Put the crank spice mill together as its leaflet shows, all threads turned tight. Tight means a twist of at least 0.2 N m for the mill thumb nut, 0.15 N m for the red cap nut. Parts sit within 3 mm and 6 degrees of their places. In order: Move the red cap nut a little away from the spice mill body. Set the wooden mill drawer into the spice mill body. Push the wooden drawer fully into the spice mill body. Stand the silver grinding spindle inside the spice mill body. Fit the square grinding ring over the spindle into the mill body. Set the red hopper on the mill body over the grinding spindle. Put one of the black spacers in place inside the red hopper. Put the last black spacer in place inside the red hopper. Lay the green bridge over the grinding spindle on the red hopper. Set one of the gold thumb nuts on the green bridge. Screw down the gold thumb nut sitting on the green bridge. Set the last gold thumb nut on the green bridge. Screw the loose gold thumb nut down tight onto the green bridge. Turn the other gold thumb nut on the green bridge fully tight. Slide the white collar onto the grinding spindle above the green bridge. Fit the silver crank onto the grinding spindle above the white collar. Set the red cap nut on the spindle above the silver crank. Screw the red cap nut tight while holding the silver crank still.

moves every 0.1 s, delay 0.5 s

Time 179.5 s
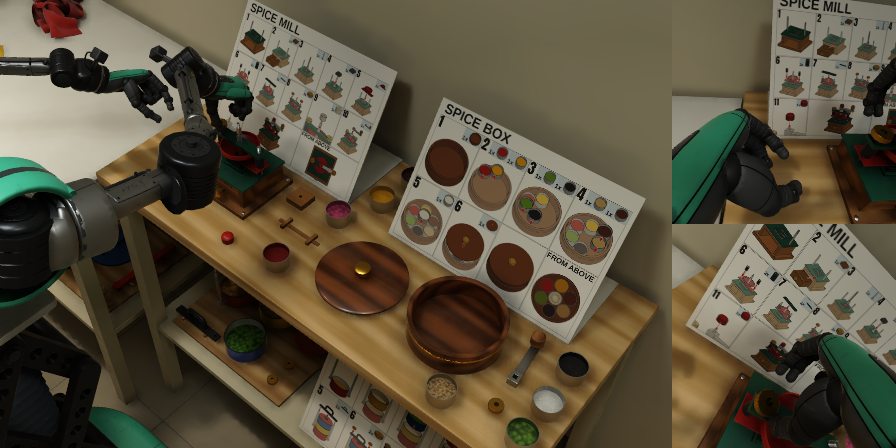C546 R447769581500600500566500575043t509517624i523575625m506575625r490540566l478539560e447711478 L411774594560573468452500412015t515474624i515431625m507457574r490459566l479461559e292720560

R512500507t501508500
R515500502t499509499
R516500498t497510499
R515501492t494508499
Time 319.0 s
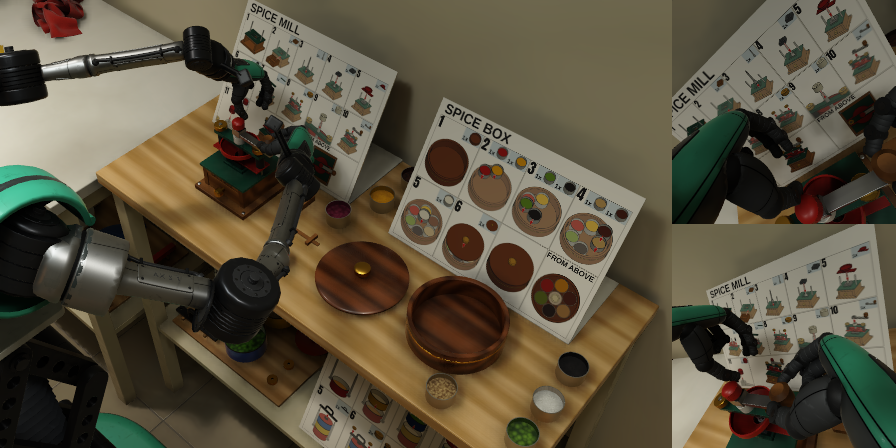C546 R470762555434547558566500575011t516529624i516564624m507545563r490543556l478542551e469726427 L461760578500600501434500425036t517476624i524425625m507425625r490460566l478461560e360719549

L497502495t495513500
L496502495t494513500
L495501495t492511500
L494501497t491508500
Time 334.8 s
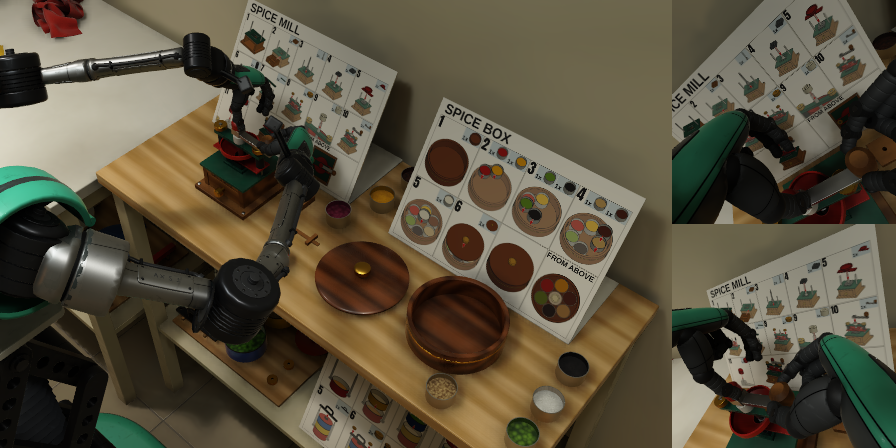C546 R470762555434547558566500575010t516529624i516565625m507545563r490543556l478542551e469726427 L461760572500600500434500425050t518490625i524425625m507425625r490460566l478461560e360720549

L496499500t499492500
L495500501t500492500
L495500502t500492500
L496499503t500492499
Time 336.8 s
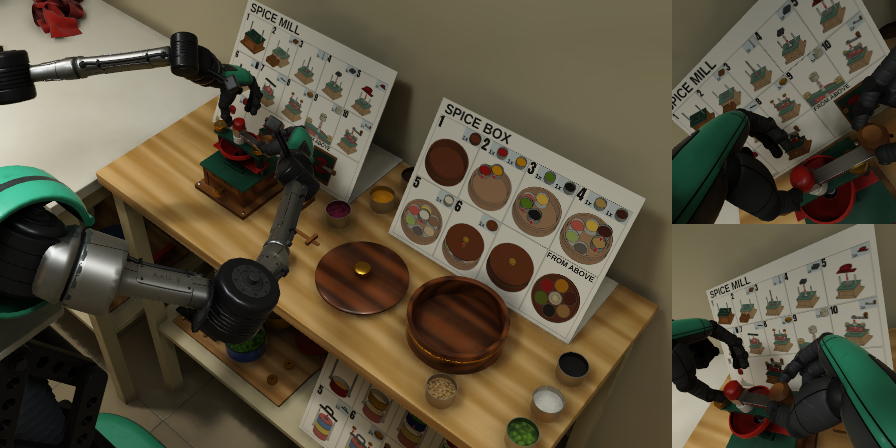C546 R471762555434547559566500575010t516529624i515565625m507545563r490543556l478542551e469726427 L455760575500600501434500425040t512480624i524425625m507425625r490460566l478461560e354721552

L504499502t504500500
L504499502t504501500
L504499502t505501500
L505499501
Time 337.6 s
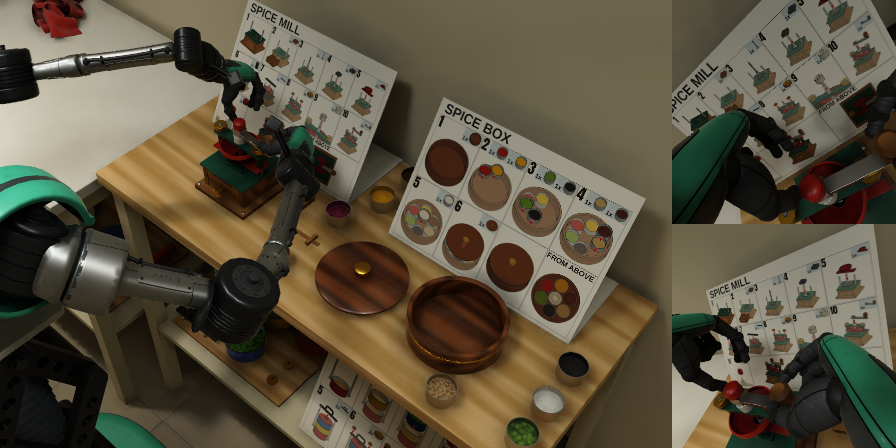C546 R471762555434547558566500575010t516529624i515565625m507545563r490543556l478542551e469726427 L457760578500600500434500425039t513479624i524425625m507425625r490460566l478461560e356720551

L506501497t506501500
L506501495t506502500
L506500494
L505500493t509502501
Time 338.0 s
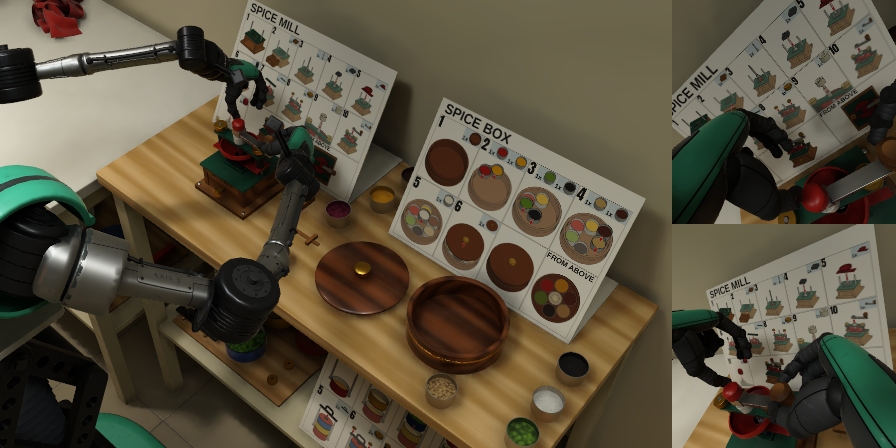C546 R470762555434547558566500575010t515529624i515565625m507545563r490543556l478542551e469726427 L458760578500600501434500425040t514480624i524425625m507425625r490460566l478461560e357719551

L505500493t510504501
L504500492
L503500492t509508501
L501501492t505510501
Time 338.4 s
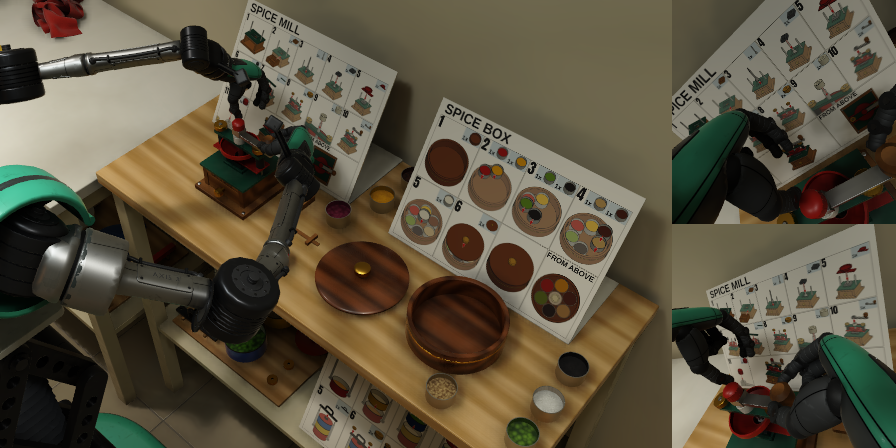C546 R470762555434547558566500575010t515529624i515565625m507545563r490543556l478542551e469726427 L460760578500600501434500425040t512480624i524425625m507425625r490460566l478461560e359719550

L500501493t501511501
L499501494t498511501
L498501495t496511501
L497501495t494510500
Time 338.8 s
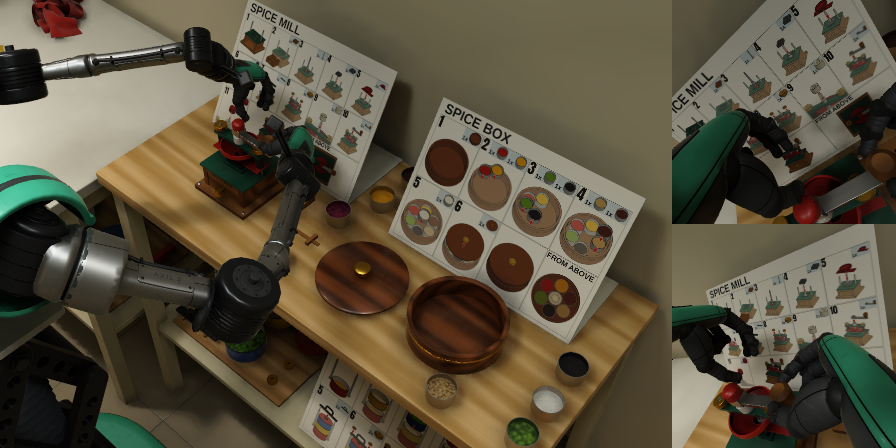C546 R471762555434547558566500575010t515529624i515565625m507545563r490543556l478542551e469726427 L462760576500600500434500425036t520476624i524425625m507425625r490460566l478461560e360719549

Rt501511497 L496501496t493508500
L495501496t491506500
L495501497t491503500
L495501498t491501499
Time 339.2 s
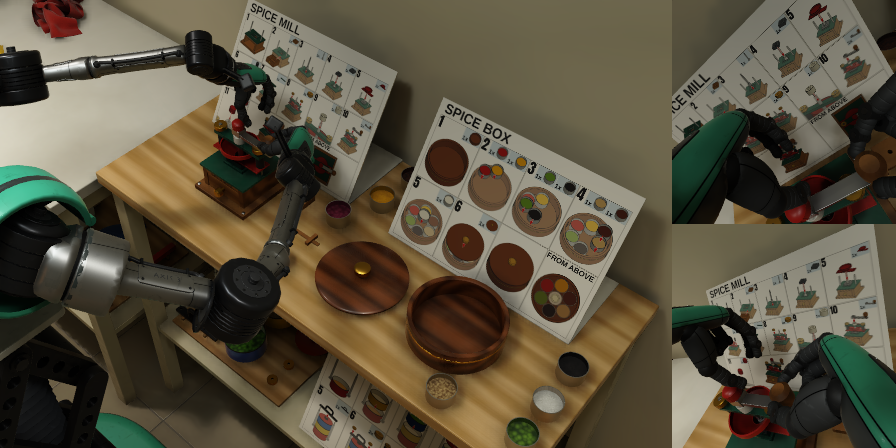C546 R471762555434547558566500575010t515529624i515565625m507545563r490543556l478542551e469726427 L462760574500600501434501425040t523480624i524425625m507425625r490460566l478461560e360719549

L495500499t492499499
L494500500t494497499
L494500500t495496500
L494500501t496494500
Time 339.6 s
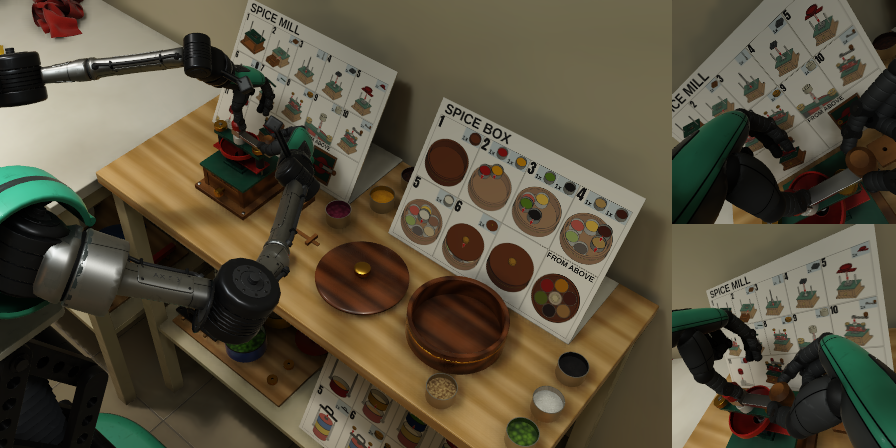C546 R470762555434547558566500575010t515529624i516565625m507545563r490543556l478542551e469726427 L461760572500600500434500425048t518488625i524425625m507425625r490460566l478461560e359720549

L495500501t496493500
L495500502t498493499
L495500503t498493499
L495500504t499493499
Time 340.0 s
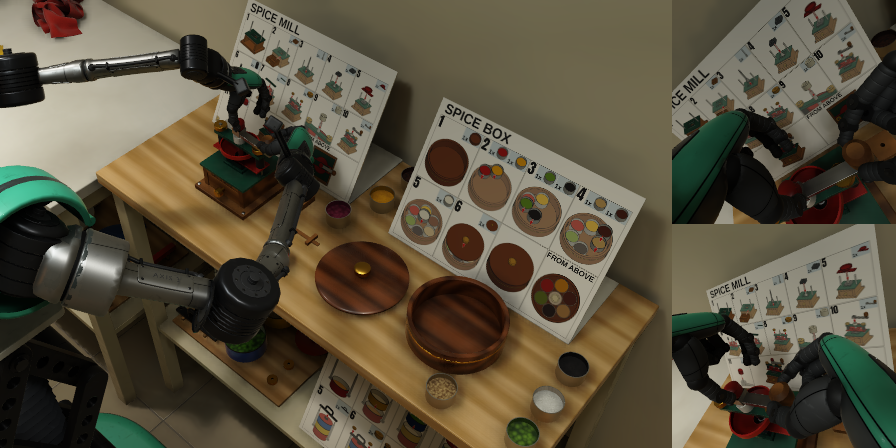C546 R470762555434547558566500575010t516529624i516565625m507545563r490543556l478542551e469726427 L460760571500600500434500425048t514488624i524425625m507425625r490460566l478461560e358720549

L495500504
Lt499493499
hold
Lt500492500
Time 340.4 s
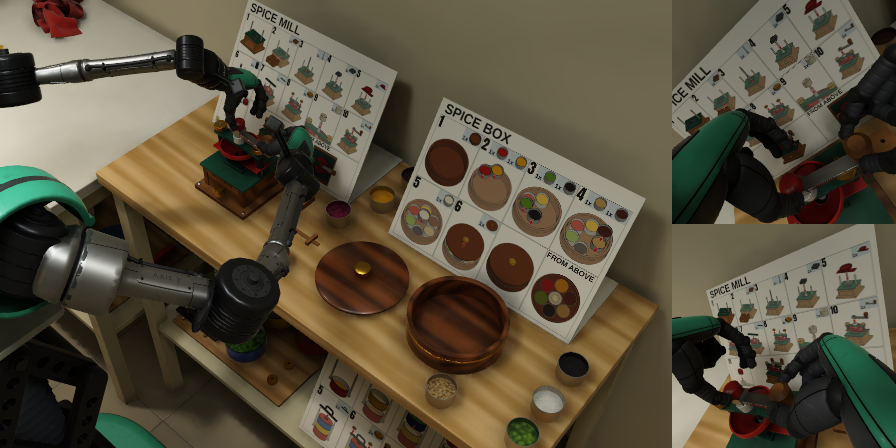C546 R470762555434547558566500575010t516529624i515565625m507545563r490543556l478542551e469726427 L458760571500600500434500425045t513485624i524425625m507425625r490460566l478461560e357721550

hold
hold
L499500504t500492499
L498500505
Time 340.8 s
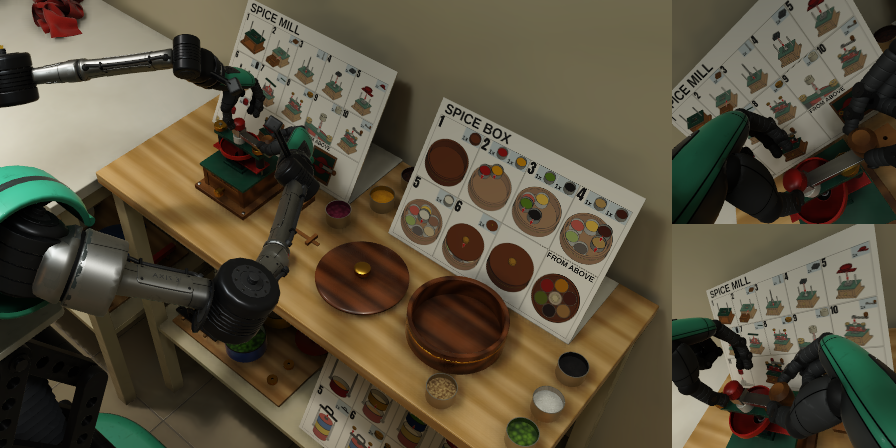C546 R470762555434547558566500575010t516529624i515565625m507545563r490543556l478542551e469726427 L457760572500600500434500425043t514483625i524425625m507425625r490460566l478461560e355721551

L497500506t500492499
L498500507t499491498
L498500507
L499500507
L500500506t501490499
L502499505
L502499504
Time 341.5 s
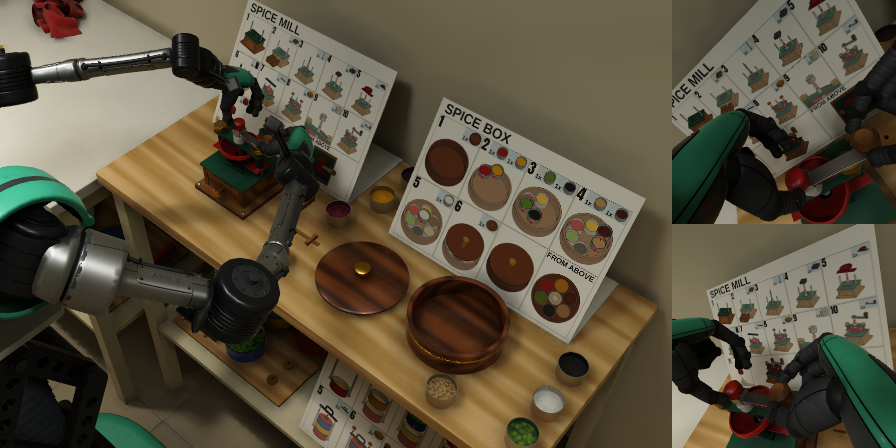C546 R470762555434547558566500575010t516529624i515565625m507545563r490543556l478542551e469726427 L456760573500600500434500425043t515483625i524425625m507425625r490460566l478461560e354721551

L503499504t503495500
L503500504t504496500
L504500503t504498500
L504500502t505501500
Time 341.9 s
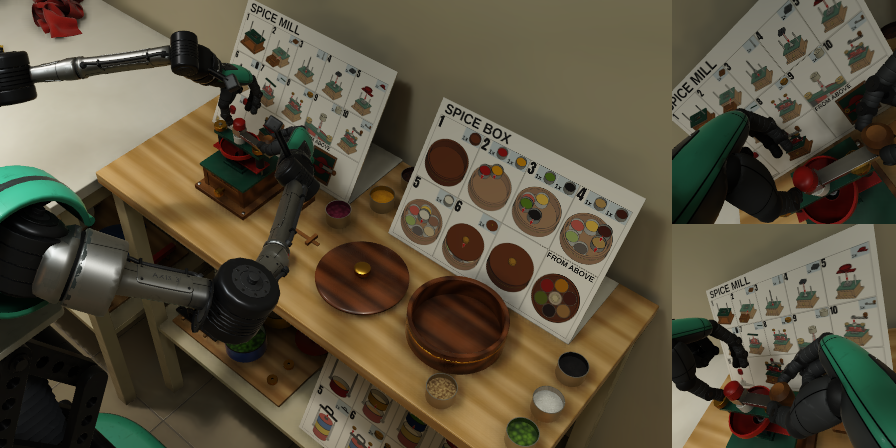C546 R471762555434547559566500575010t516529624i515565625m507545563r490543556l478542551e469726427 L455761575500600500434500425040t512480624i524425625m507425625r490460566l478461560e354721552

L504500501t505502500
L504499501t505502500
L505499501t506502500
L506499500
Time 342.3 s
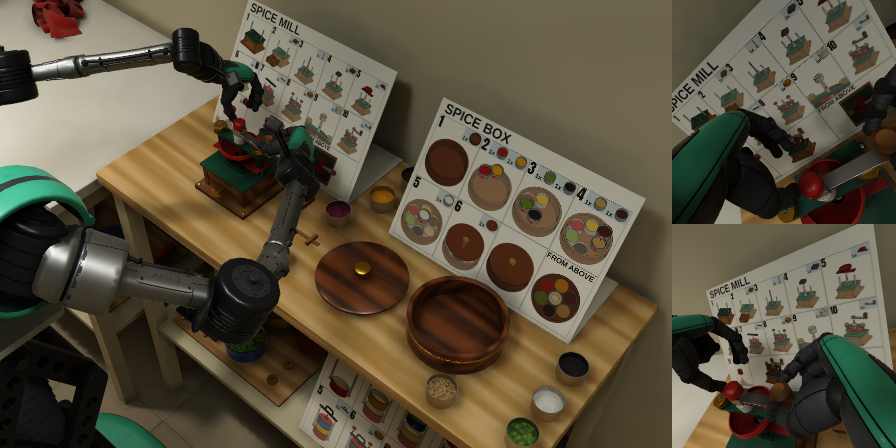C546 R471762555434547558566500575010t516529624i515565625m507545563r490543556l478542551e469726427 L456760577500600500434500425036t513476624i524425625m507425625r490460566l478461560e355721551

L506500498t506501500
L506500497t507501501
L505500496
L506500495t508502501
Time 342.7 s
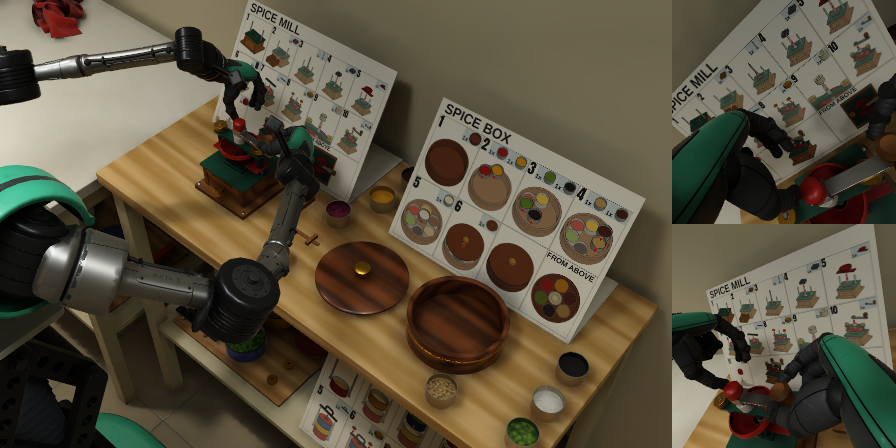C546 R471762555434547558566500575010t516529624i515565625m507545563r490543556l478542551e469726427 L457760578500600500434500425039t513479624i524425625m507425625r490460566l478461560e357720551

L506500494t509502501
L506500493
L506500492t512503500
L506500491
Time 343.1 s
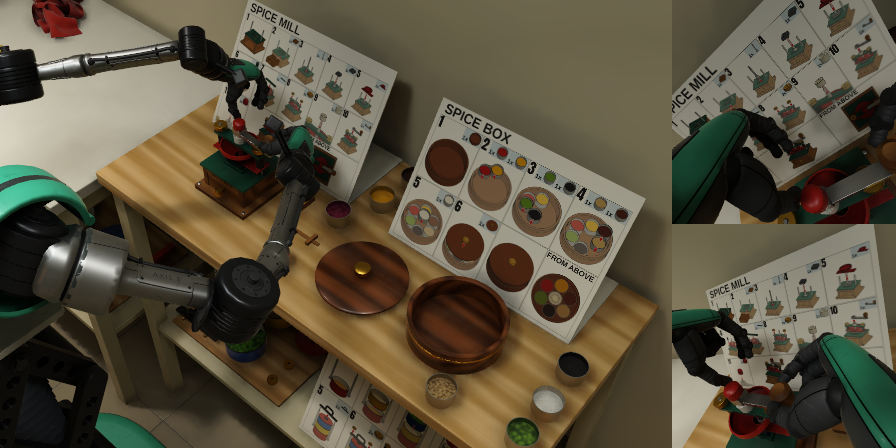C546 R471762555434547558566500575010t515529624i515565625m507545563r490543556l478542551e469726427 L459760579499600500434500425040t512480624i524425625m507425625r490460566l478461560e358719550

L504500491t512506501
L502500491t508509501
L500501494t502509501
L499501494t499510501
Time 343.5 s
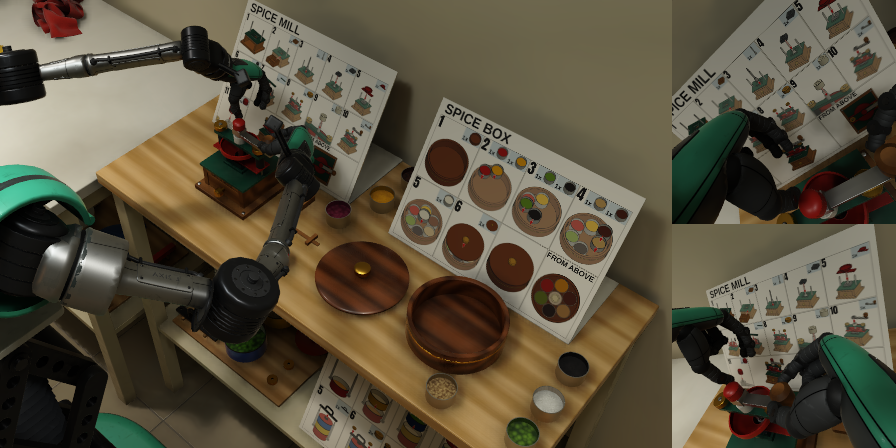C546 R471762555434547558566500575010t515529624i515564625m507545563r490543556l478542551e469726427 L460760578499600501434500425038t511478624i524425625m507425625r490460566l478461560e359719549

L498500496t498508501
L498501496t496507500
L498500496t495504500e497498503
L497500496t493502500
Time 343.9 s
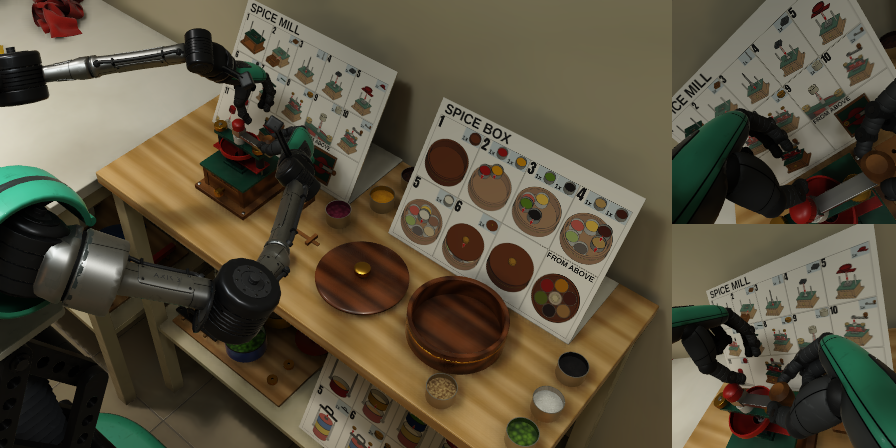C546 R471762555434547558566500575010t516529624i516564625m507545563r490543556l478542551e469726427 L462760575500600500434500425039t524479624i524425625m507425625r490460566l478461560e361719548

L496499497t492500500
L496500498t491499500
L496500499t491498500
L495500499t491497500
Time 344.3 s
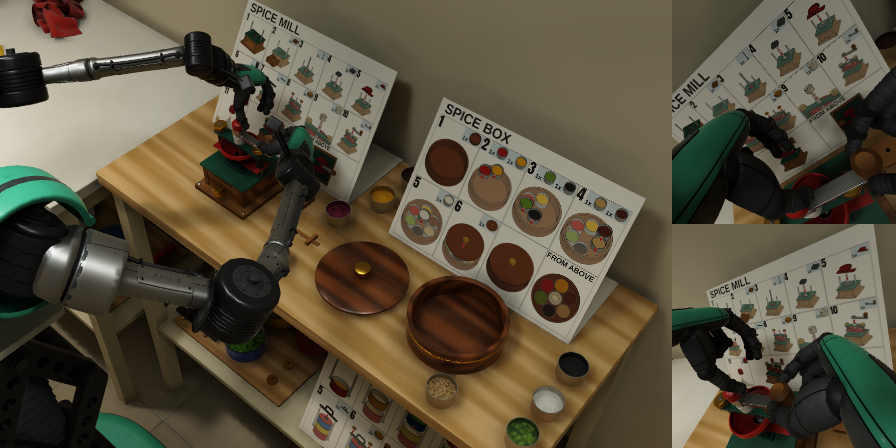C546 R471762555434547558566500575010t516529624i516564625m507545563r490543556l478542551e469726427 L462761573500600500434500425046t524486625i524425625m507425625r490460566l478461560e360720549

L495500500t492496499
L495499501t492496499
L495499502t493495499
L494499503t494494499
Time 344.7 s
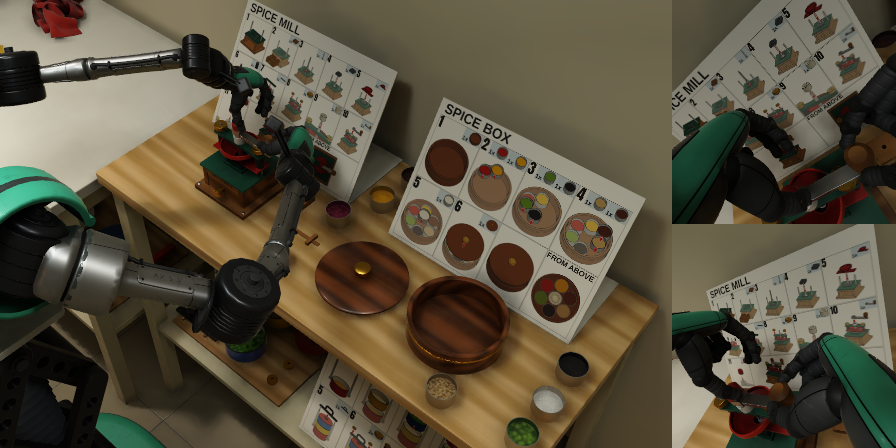C546 R470762555434547558566500575010t516529624i516565625m507545563r490543556l478542551e469726427 L461760572500600500434500424046t520486625i524425625m507425625r490460566l478461560e359720549

L495500504t495494499
L496499504t497493499
L497499503
L498499502t501493499
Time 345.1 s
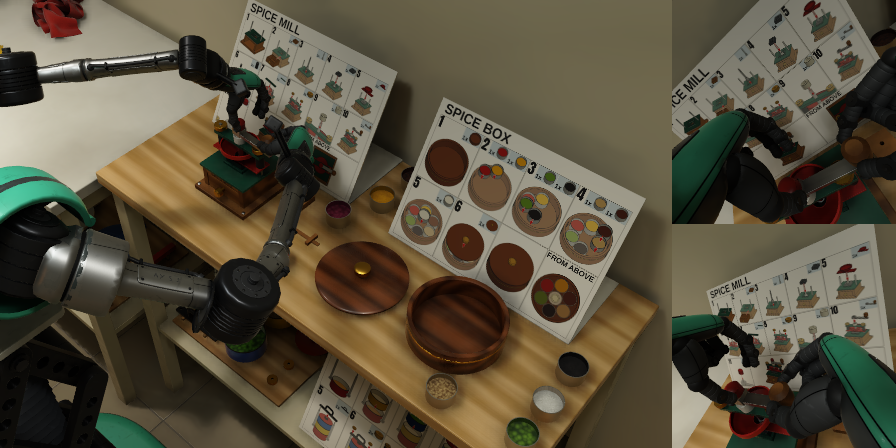C546 R470762555434547558566500575010t516529624i516564625m507545563r490543556l478542551e469726427 L459760571500600500434500425046t514486625i524425625m507425625r490460566l478461560e357720550

Lt502493499
Lt503494500
Lt503494500
Lt503494500
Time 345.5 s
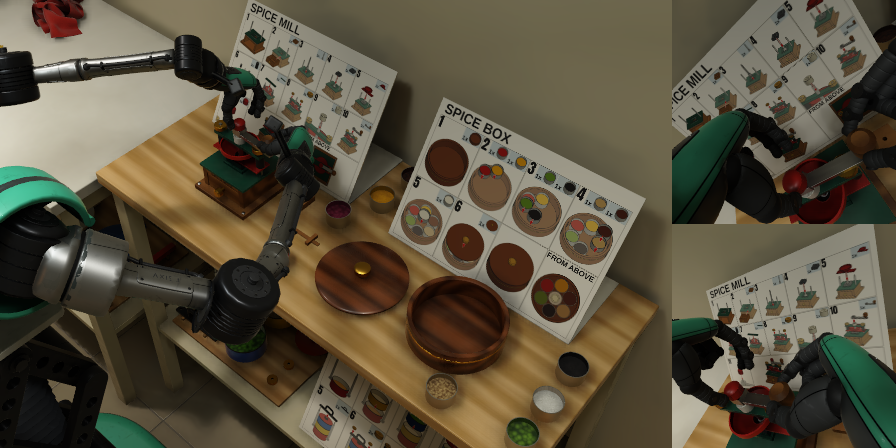C546 R470762555434547558566500575010t516529624i516564625m507545563r490543556l478542551e469726427 L457761572500600500434500424044t510484624i524425625m507425625r490460566l478461560e356721551

L501499502t503494500
L500499503
L499499504t503494499
L499499505t503493499
L499499505
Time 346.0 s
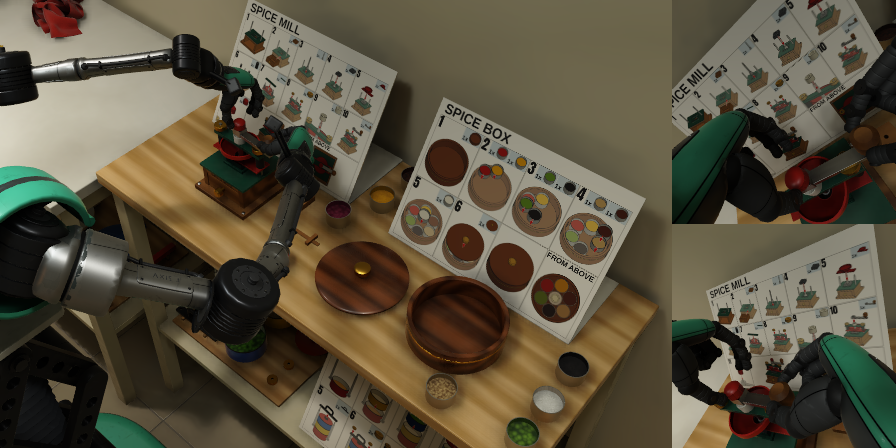C546 R470762555434547558566500575010t516529624i515564625m507545563r490543556l478542551e469726427 L456761572499600500434500425042t512482624i524425625m507425625r490460566l478461560e355721551

L500499506
L500499506t500492499
L501499507
L502499507
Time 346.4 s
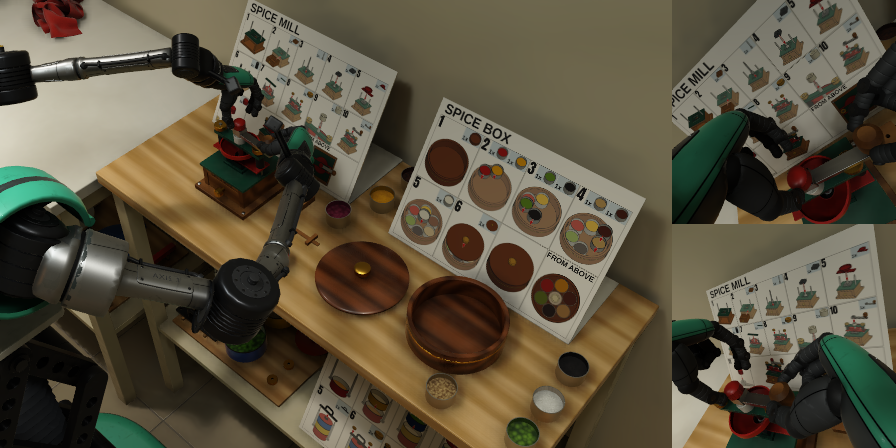C546 R470762554434547558566500575010t516529624i515564625m507545563r490543556l478542551e469726427 L455761573499600500434500425043t516483625i524425625m507425625r490460566l478461560e354721552

L503499505t501492499
L504498504t501494499
L505498503
L505499502t502498500
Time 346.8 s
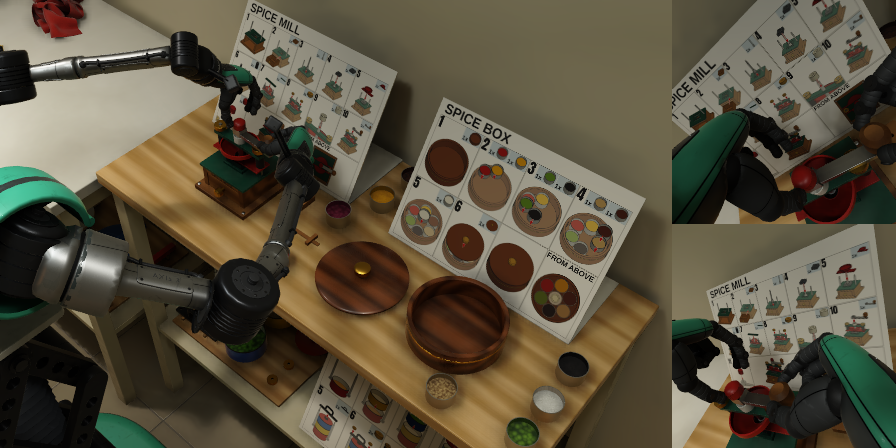C546 R470762554434547558566500575010t516529624i515564625m507545563r490543556l478542551e469726427 L455761574499600500434500425043t516483625i524425625m507425625r490460566l478461560e354721552

L505499502t503499500
L505499502t504500500
L505499501t504501500
L505500500t505501500
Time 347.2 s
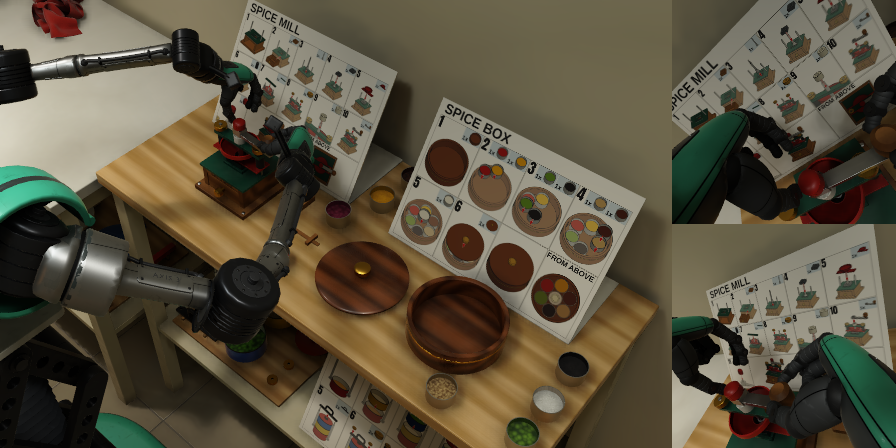C546 R471762555434547558566500575010t516529624i515564625m507545563r490543556l478542551e469726427 L456761577499600500434500425037t514477624i524425625m507425625r490460566l478461560e354720552

L505500499t505503501
L506500498
L505500497t505504501
L505500496t506504501
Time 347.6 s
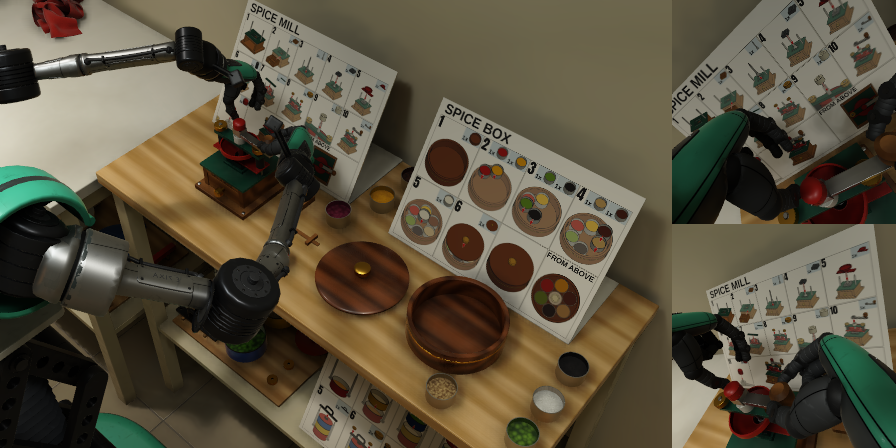C546 R471762555434547558566500575010t516529624i515564625m507545563r490543556l478542551e469726427 L457760578500600500434500425037t513477624i524425625m507425625r490460566l478461560e356720551

L506500495t506505501
L506501494t507506501
L505501493
L505500492t509507501
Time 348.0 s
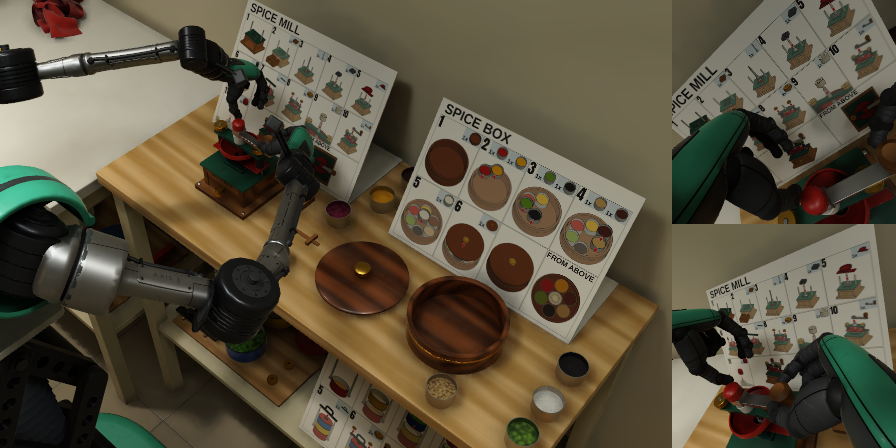C546 R470762555434547558566500575010t516529624i515564625m507545563r490543556l478542551e469726427 L459760578500600500434500425038t513478624i524425625m507425625r490460566l478461560e358719551

L505500491t510508501
L504500490t511509501
L503500489t512511501
L502500489t512513501
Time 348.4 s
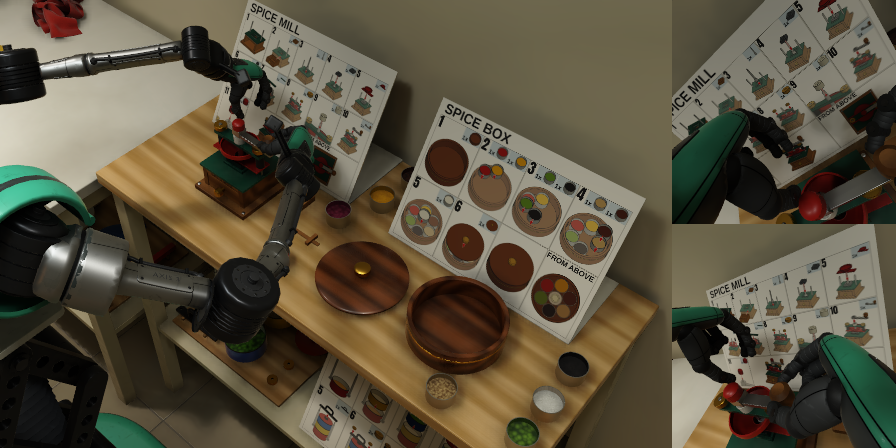C546 R471762555434547558566500575010t516529624i515564625m507545563r490543556l478542551e469726427 L460760578499600501434500425038t512478624i524425625m507425625r490460566l478461560e359719550

L501501490t509516501
L498501494t501515501
L497500496t499509500
L497500497t498503500
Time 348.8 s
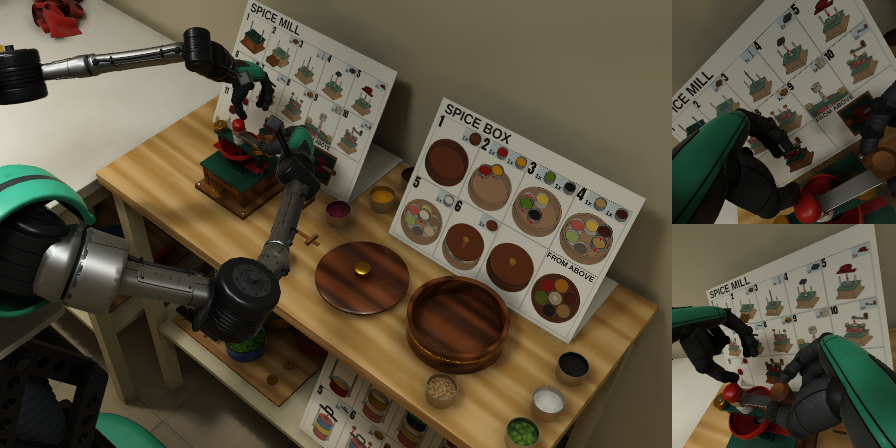C546 R471762555434547558566500575010t516529624i516564625m507545563r490543556l478542551e469726427 L461760577500600501434500425035t513475623i524425625m507425625r490460566l478461560e360719549

L498500497t496500500
L497500497t491493500
L497500497t493492500
L496500498t492491499
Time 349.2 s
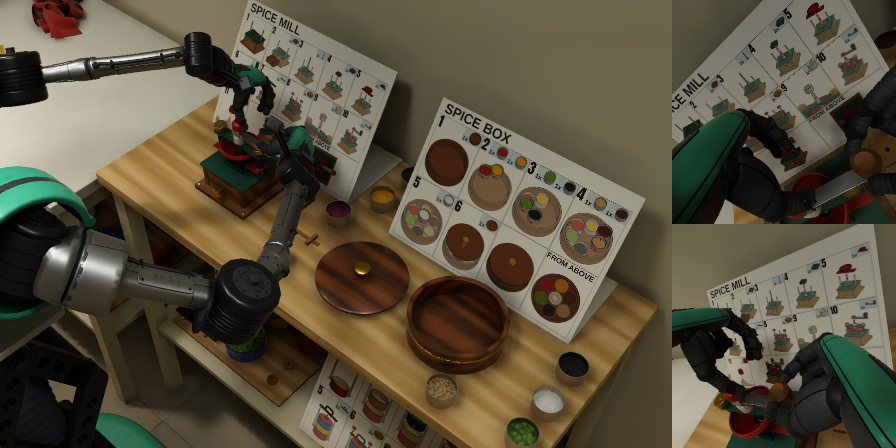C546 R470762554434547558566500575010t516529624i516564625m507545563r490543556l478542551e469726427 L461760573500600501434500425050t525490625i524425625m507425625r490460566l478461560e360720549

L495500499t492493499
L495499501t492494499
L495499502t492495499
L494499503t491496499
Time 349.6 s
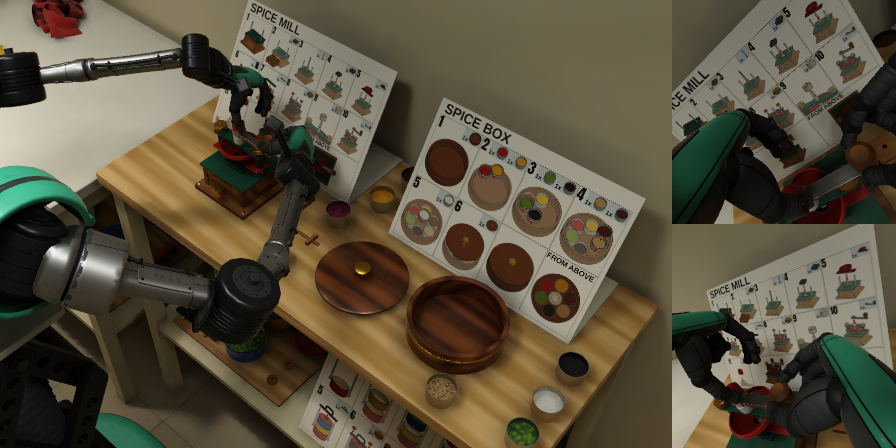C546 R471762555434547558566500575010t516529624i516564625m507545563r490543556l478542551e469726427 L460760572500600500434500425048t521488625i524425625m507425625r490460566l478461560e359720549

L494500504
L494500505t490498500
L494500506
Lt491496499
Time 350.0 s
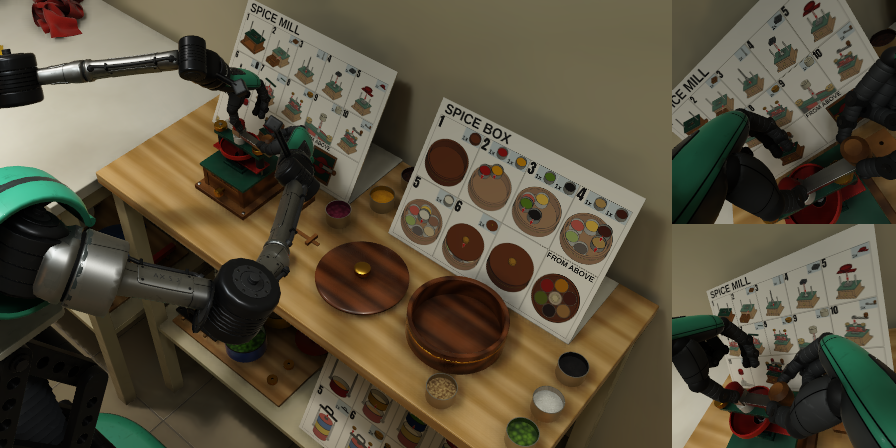C546 R470761555434547558566500575010t516529624i516564625m507545563r490543556l478542551e469726427 L459761571500600500434500425041t519481624i524425625m507425625r490460566l478461560e357721550

Lt495494499
Lt499495499
Lt502496500
Lt504496500
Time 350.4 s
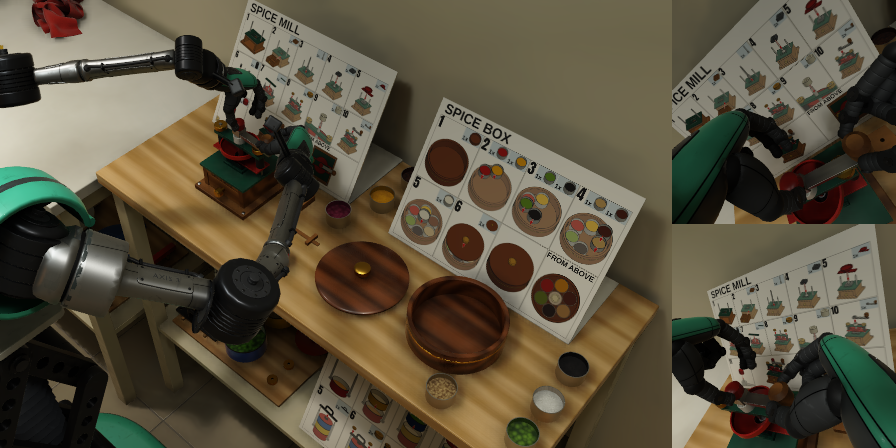C546 R470761554434547558566500575010t517529624i516564625m507545563r490543556l478542551e469726427 L457760572500600500435500424044t512484625i524425625m507425625r490460566l478461560e356721551

L499500500t506497500i500502500m500502500
L496500495t507495500i500501500m500501500
L493501490499498500500t506490499i499503500m499503500r500500498l501499499
L495501491499485500500t505485498i499505500m499505499r500500497l501500497
L497500496500472500500t503484497i499508499m500508498r500500497l501500497e516498491
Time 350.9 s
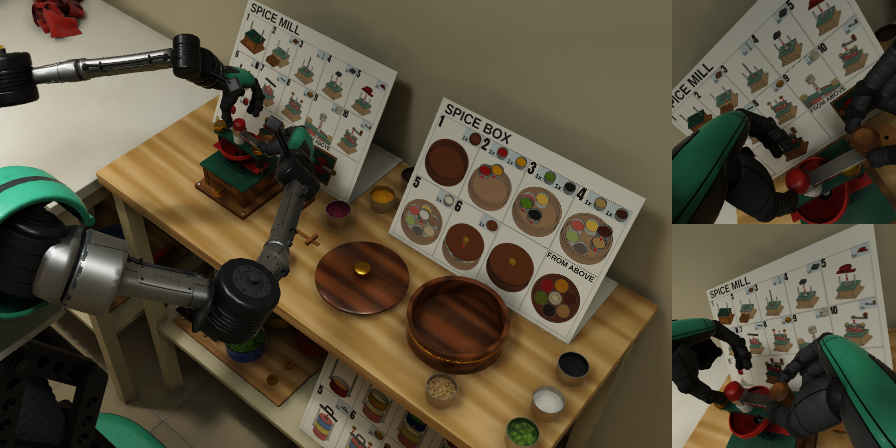C546 R470762554434547558566500575010t516529624i516564625m507545563r490543556l478542551e469726427 L456761572500600500434500425042t508482624i524425625m507425625r490460566l478461560e355721551

L500500498500464500500t502488497i500507499m500507498r500500497l501500497e526495486
L500499500501464500500t501509501i501498500m500498501r500500502l500500502
L501500501500476500500t501512502i501495501m500495502r500500502
Rt499511497 L501499501t501512502
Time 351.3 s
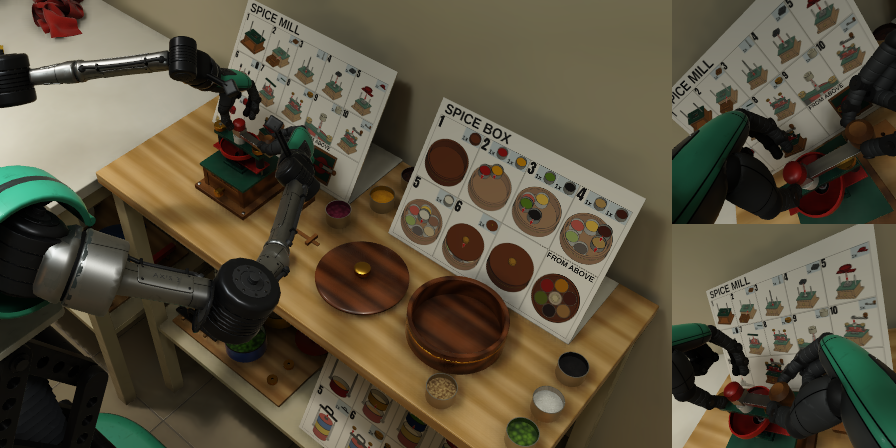C546 R471762555434547558566500575010t516529624i516564625m507545563r490543556l478542551e469726427 L454761570500600500440500420030t515473623i523428625m506428625r490460565l479461558e354723551

L500500501500498501500t500504501r500500501
Lt500499500r500500501l500500501
Lt500497500
hold
